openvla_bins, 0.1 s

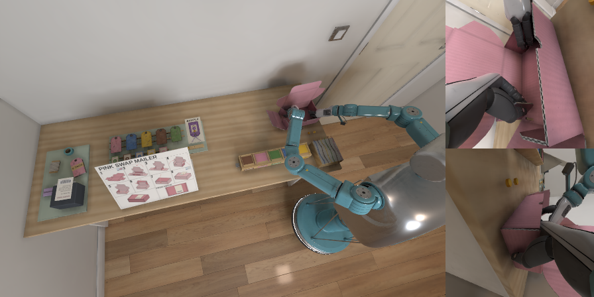R 599 -239 1359, -16 -27 95, -98 16 -11, 6, tips 17 43 123, 21 63 123, 4 65 124. L 412 -219 1341, -32 16 93, -59 74 -33, 0, tips 11 -39 123, 20 -50 125, 3 -52 124. Base. Camera 1151, 2 -41 -91

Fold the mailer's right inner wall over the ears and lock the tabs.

127 126 127 134 126 128 0 128 128 128 128 128 128 128 128 128 128 128 128 128 128 128 0 128 128 128 128 128 128 128 128 128 128 128 128
